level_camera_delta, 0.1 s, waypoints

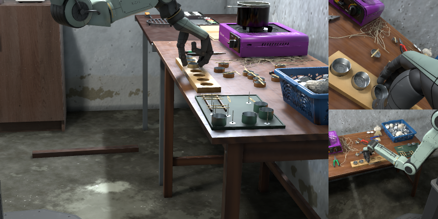R 108 441 1882, 0 100 0, 99 0 14, 35, tips 20 26 149, 31 80 151, 8 81 150, -13 49 73. Camera 480, 0 31 95, 100 -1 0

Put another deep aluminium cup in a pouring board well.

R500499500500500500518t500491500i500513500m500510500r500499504
